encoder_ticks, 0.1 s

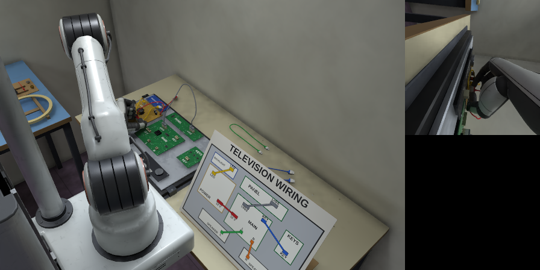R joints -70 54 120 47 -81 -43, 400 534 46, 87 13 -48, -5 98 18, 6, tips 20 47 153, 25 84 157, 9 64 90, -14 61 79, -31 59 72. Torso joints 585. Base. Camera -111 -494 967, 47 58 -67, 78 -63 0
1255,2658,3417,2586,1127,1562,6,20,47,153,25,84,157,9,64,90,-14,61,79,-31,59,72,585,0,0,2048

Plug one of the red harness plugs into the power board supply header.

1254,2669,3412,2592,1126,1560,0,28,75,140,31,56,140,9,64,90,-14,62,79,-31,59,72,584,0,0,2048
